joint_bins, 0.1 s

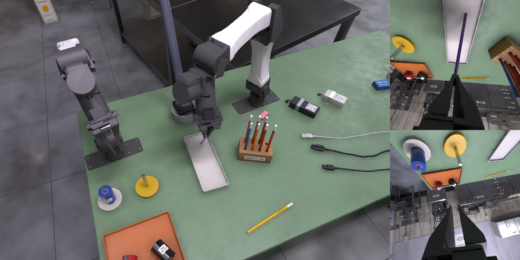R joints 3 -58 123 65 86 1, 210 -279 1030, 75 11 -65, -10 99 6, 15. L joints 67 9 88 65 111 48, 228 -22 970, 44 -12 -89, 27 96 0, 7. Camera 669 -258 1620, -57 26 -78, 42 91 -1

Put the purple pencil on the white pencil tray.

128 128 128 128 128 128 50 123 133 128 121 126 123 0
